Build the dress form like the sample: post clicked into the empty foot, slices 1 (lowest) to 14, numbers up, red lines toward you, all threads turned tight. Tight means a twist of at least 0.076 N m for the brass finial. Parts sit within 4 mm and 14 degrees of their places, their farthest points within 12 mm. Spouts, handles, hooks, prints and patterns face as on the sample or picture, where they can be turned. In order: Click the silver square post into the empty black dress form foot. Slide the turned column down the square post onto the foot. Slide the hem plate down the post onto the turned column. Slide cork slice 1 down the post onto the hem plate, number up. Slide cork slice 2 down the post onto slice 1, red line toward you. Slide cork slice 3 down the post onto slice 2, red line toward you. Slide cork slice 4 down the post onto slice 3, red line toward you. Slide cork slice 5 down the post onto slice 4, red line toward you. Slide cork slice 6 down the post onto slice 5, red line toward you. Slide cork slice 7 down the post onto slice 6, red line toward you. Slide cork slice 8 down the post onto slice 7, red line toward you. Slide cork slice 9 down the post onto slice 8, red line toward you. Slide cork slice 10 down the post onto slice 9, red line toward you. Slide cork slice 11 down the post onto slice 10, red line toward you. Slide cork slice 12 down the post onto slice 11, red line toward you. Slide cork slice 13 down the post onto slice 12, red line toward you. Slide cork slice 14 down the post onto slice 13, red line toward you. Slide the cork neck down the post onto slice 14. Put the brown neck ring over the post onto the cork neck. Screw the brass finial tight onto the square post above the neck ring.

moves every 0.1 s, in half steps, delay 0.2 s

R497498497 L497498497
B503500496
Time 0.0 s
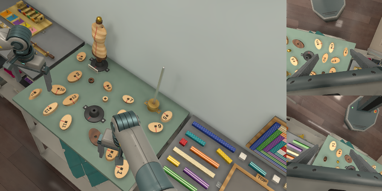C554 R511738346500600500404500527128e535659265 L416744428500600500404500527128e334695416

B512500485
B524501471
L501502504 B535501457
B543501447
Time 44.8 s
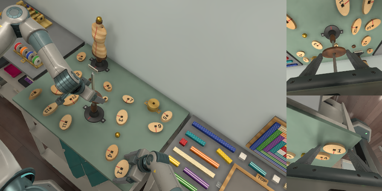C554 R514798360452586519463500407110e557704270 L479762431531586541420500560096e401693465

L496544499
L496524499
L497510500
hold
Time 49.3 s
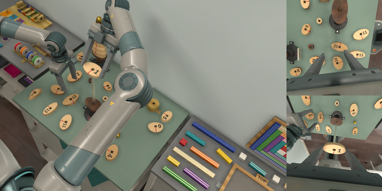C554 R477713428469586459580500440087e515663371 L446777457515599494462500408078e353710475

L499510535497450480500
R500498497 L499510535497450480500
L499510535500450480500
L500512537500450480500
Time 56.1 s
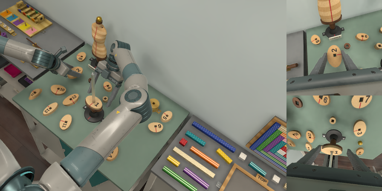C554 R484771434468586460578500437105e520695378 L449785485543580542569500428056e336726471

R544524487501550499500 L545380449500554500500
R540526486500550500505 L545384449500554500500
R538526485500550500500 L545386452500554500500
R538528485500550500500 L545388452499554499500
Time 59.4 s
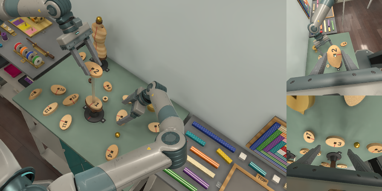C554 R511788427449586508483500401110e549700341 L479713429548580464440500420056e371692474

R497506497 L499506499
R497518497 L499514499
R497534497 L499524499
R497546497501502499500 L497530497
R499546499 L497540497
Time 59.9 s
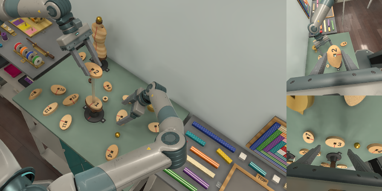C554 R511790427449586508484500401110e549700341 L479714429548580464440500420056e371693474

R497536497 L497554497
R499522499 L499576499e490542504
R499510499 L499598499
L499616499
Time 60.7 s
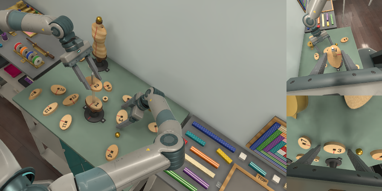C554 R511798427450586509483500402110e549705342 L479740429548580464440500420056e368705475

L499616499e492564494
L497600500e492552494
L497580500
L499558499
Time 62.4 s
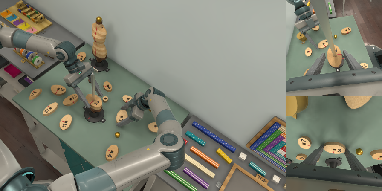C554 R511798427450586509483500402087e549705342 L479770429548580464440500420073e364724474

hold
R499484499 L489492506
R499466499500498500500 L476486516
R499432499500490500500 L453476535
R499402499500480500500 L432468554
R497376497500468500500 L421470579501498501500
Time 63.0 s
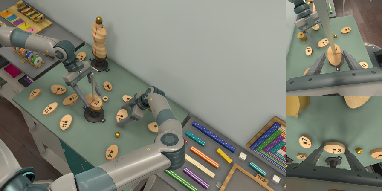C554 R511795427450586509483500401087e549704342 L477769431548580464440500420073e363723474

R497360497500460500500 L418476599501494501517
R497352497500456500500 L429494616503490503500
R497350497500452500500 L443510630503486503500
R492350497500450500500 L457526636501482504500e458500494
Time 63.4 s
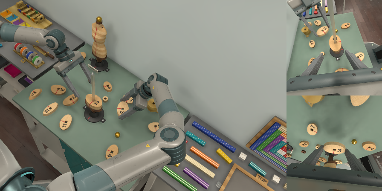C554 R511776427449586501500500400087e548696343 L466765443549580465441500419090e351721474

R486350497499448501500 L469536639503480506500e473502496
R477352497499448501500 L476542640503478506500e493504499
R470354499499448501500 L478544640504478504500
R462356498500448500500 L480546639504478504500
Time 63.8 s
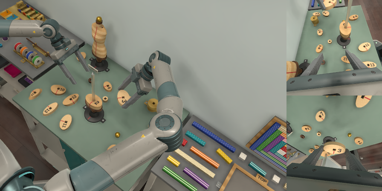C554 R509753427451586487526500403087e543686349 L460769465550581470449499414090e342721473

R451360498500448500500e426432565 L480546639506478506500
R439364498500448500500e421434565 L480546639504476507500
R426374500500450500500 L480546639504476507500
R409390500500454500500 L481546637503478506500
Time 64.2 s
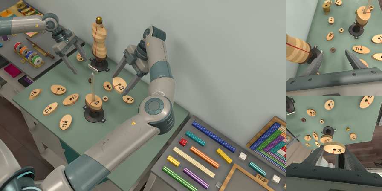C554 R503731427456586474552500415087e534676358 L457776487551583477459500409090e342722473

R397414501500456500500 L483544633504480504500
R397446501499462501500 L486538619504482504500
R404474500499470501500 L488532599504486504500
R425494498499480501500 L491522574503490503500
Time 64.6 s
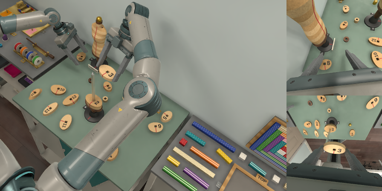C554 R489714428464586464572500431087e522666366 L454784509550585483470499405090e347724473

R448502498500488500500 L496514549
R470504496500494500500 L499506527501496501500
R486502497
hold
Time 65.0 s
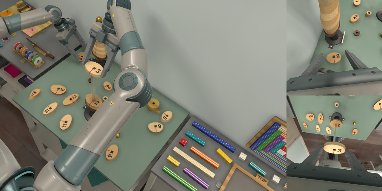C554 R478713429469586459580500439087e515664372 L452788521550586486475499403090e353725474

hold
hold
hold
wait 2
R501498493 L501496496
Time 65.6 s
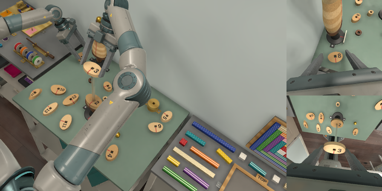C554 R477713429469586459580500440087e514664373 L452788522550586487476500403090e355725474

hold
hold
R501498496
hold
L500496497
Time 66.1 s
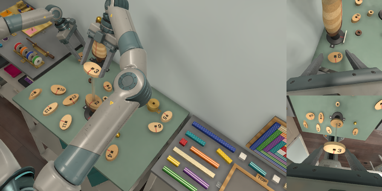C554 R477713428469586459580500440087e514664372 L452788522550586487476500403090e355725474

hold
R500500494
R500508494
R499516493
R500526494
R499534496
R500548497
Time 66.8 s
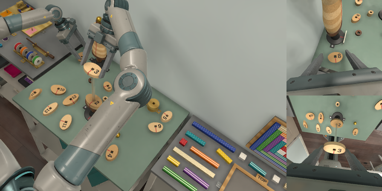C554 R477714428469586459580500440087e515664372 L452788522550586487476500403090e355725474

R500564497
R501590496
R501614496
R501634496e520566509
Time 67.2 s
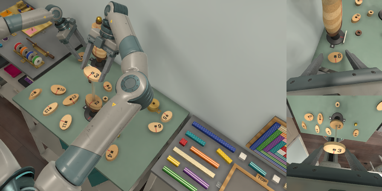C554 R477721428469586459580500440087e516668372 L452788522550586487476500403090e355725474

R500644497
R499644496
R499636496
R500618497
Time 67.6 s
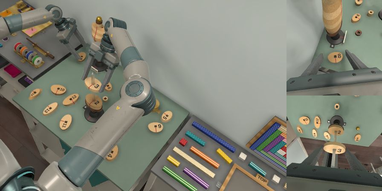C554 R477741428469586459580500440087e520677373 L452788522550586487476500403090e355725474

R500598497
R500570497
R499546496503500500517
R500524497
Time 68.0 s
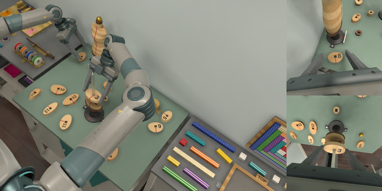C554 R477762428469586459580500440087e522690375 L452788522550586487476500403090e355725474

hold
hold
hold
hold
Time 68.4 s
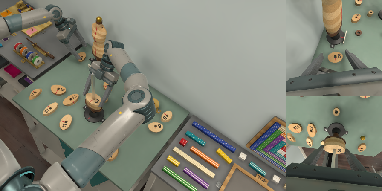C554 R477767428469586459580501440087e522691375 L452788522550586487476500403090e355725474

hold
hold
hold
hold
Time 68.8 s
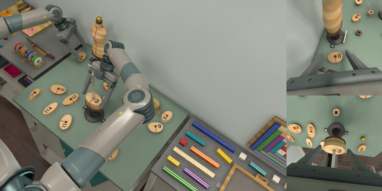C554 R477767428469586459580501440104e522692375 L452788522550586487476500403090e355725474

hold
R507492504
R516482513
R541470521
R566462524
R596470506500496500500
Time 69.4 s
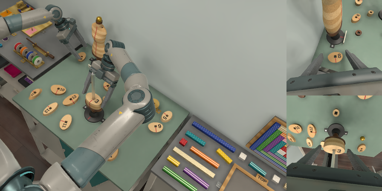C554 R478766429469586459580501440104e522691375 L452788522550586487476500403090e355725474

R616484480500492500471
R625502452500488500500
R620516431500486500500
R603532408499484499500
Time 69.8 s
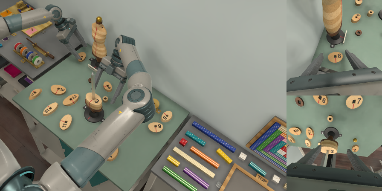C554 R493762430470586459581501442078e525691373 L452788522550586487476500403090e355725474

R579544393499484499500e568508427
R551554381499484499500
R527558374500484500500
R506562370500484500500
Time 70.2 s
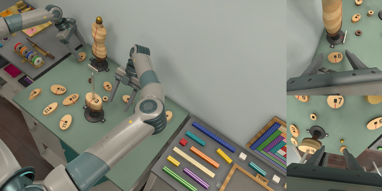C554 R508767417473586456586500448075e536692361 L452788522550586487476500403090e355725474

R490564371500484500500
R478564375500486500500
R469562381500486500500
R468554394499488501500
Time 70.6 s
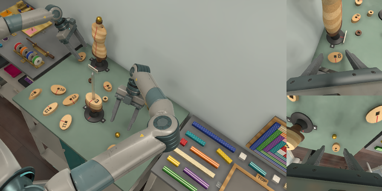C554 R510776400477586454589500455075e543693350 L452788522550586487476500403090e355725474

R468546411
R476534433499494501500e513512476
R482522453e509506483
R490512473
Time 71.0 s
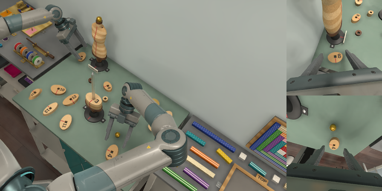C554 R505786381480586452592500462075e550697340 L452788522550586487476500403090e355725474

hold
hold
hold
hold
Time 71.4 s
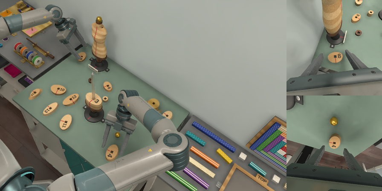C554 R503788377481586452593500463075e550697338 L452788522550586487476500403090e355725474

hold
R499498499
hold
R497498500
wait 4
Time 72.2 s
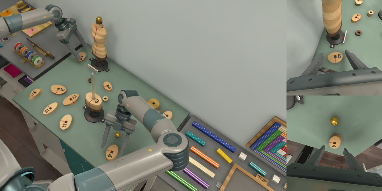C554 R503788377481586452593500463075e550697339 L452788522550586487476500403090e355725474

R500508497
R500518497
R500534497
R500546497
R500546497
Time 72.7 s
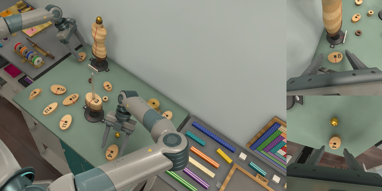C554 R503790377481586452593500463075e550698339 L452788522550586487476500403090e355725474

R500538497
R500522497
hold
R500504497
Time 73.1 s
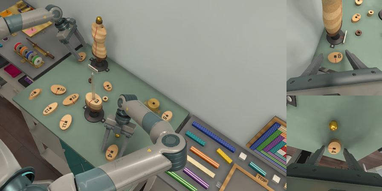C554 R503797377481585452593500463075e550702340 L452788522550586487476500403090e355725474

hold
R500500497501500499474
hold
hold
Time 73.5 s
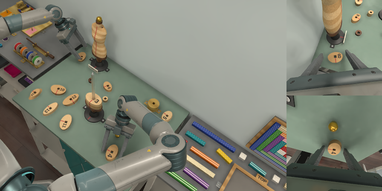C554 R503798377481586452593500463073e550703340 L452788522550586487476500403090e355725474

hold
R499490499
R499478499
R499450499501494501500
R500416497501484501500
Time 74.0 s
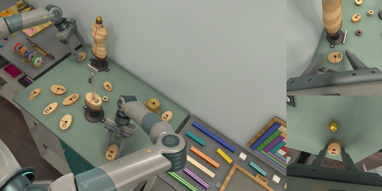C554 R503797377481586452593500463053e550703340 L452788522550586487476500403090e355725474

R500384497500472500500
R500364497499462501500e484418513
R499352499497456500500
R497348503497452500500
